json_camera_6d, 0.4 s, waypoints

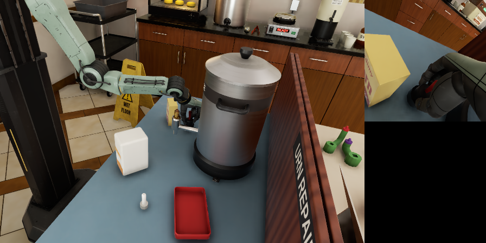R 35 -7 1207, -7 82 57, 73 -35 59, 28, tips 20 33 148, 32 79 149, 8 80 149, -13 52 68. Camera 726, 7 -82 -56
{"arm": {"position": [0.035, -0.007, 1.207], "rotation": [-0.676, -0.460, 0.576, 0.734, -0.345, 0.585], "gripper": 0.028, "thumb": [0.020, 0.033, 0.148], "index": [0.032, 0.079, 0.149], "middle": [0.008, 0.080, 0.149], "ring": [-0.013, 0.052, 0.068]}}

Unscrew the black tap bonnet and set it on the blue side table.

{"arm": {"position": [0.034, 0.002, 1.213], "rotation": [-0.676, -0.460, 0.576, 0.734, -0.346, 0.585], "gripper": 0.013, "thumb": [0.024, 0.070, 0.133], "index": [0.029, 0.060, 0.143], "middle": [0.008, 0.062, 0.142], "ring": [-0.013, 0.052, 0.068]}}
